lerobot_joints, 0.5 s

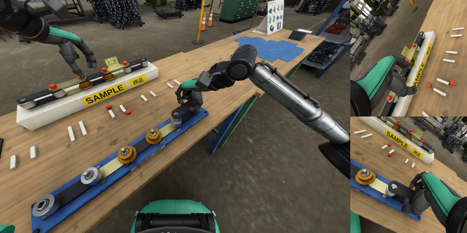R joints 64 43 -49 120 67 -77 25, 461 -39 78, -11 13 -99, 75 66 0, 19, tips 17 23 108, 17 69 109, 6 45 64, -10 43 56, -21 42 51. L joints 114 73 -86 110 77 -75 38, 545 306 182, 1 0 -100, -100 0 -1, 53, tips 15 -12 124, 24 -81 125, 7 -80 125, -10 -40 66, -22 -39 60. Torso joints 197. Base. Head 0 40. Camera 163 0 389, 64 0 -77, 0 -100 0
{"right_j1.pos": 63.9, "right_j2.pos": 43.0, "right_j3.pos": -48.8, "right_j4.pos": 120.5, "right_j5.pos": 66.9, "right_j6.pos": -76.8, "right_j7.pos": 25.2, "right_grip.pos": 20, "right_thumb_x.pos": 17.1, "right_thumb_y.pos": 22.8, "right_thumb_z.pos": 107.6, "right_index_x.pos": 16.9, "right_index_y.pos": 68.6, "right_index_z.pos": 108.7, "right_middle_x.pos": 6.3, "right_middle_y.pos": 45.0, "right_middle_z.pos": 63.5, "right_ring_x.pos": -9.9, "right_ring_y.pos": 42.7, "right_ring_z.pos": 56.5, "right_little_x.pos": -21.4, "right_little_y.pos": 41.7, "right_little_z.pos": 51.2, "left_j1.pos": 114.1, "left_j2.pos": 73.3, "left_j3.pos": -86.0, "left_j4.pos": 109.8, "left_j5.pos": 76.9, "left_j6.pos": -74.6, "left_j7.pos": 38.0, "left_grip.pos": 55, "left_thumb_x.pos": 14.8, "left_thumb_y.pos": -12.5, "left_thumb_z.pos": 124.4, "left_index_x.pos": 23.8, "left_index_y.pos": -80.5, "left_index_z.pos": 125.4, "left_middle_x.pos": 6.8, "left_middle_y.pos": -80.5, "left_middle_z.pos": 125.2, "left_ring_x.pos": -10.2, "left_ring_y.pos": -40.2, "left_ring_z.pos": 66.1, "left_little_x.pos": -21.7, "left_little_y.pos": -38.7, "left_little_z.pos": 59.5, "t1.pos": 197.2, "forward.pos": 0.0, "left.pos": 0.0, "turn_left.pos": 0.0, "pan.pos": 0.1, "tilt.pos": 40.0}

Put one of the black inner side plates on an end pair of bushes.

{"right_j1.pos": 62.5, "right_j2.pos": 43.4, "right_j3.pos": -47.4, "right_j4.pos": 118.9, "right_j5.pos": 70.2, "right_j6.pos": -75.2, "right_j7.pos": 23.7, "right_grip.pos": 4, "right_thumb_x.pos": 17.8, "right_thumb_y.pos": 36.8, "right_thumb_z.pos": 102.4, "right_index_x.pos": 19.1, "right_index_y.pos": 54.6, "right_index_z.pos": 102.5, "right_middle_x.pos": 6.3, "right_middle_y.pos": 45.0, "right_middle_z.pos": 62.7, "right_ring_x.pos": -10.1, "right_ring_y.pos": 42.7, "right_ring_z.pos": 56.5, "right_little_x.pos": -20.9, "right_little_y.pos": 41.7, "right_little_z.pos": 51.2, "left_j1.pos": 114.1, "left_j2.pos": 73.3, "left_j3.pos": -86.0, "left_j4.pos": 109.8, "left_j5.pos": 76.9, "left_j6.pos": -74.6, "left_j7.pos": 38.0, "left_grip.pos": 55, "left_thumb_x.pos": 14.9, "left_thumb_y.pos": -11.9, "left_thumb_z.pos": 124.4, "left_index_x.pos": 23.8, "left_index_y.pos": -80.3, "left_index_z.pos": 125.3, "left_middle_x.pos": 6.8, "left_middle_y.pos": -80.5, "left_middle_z.pos": 125.1, "left_ring_x.pos": -10.3, "left_ring_y.pos": -40.4, "left_ring_z.pos": 65.4, "left_little_x.pos": -21.4, "left_little_y.pos": -38.7, "left_little_z.pos": 59.5, "t1.pos": 197.2, "forward.pos": 0.0, "left.pos": 0.0, "turn_left.pos": 0.0, "pan.pos": 0.1, "tilt.pos": 40.0}
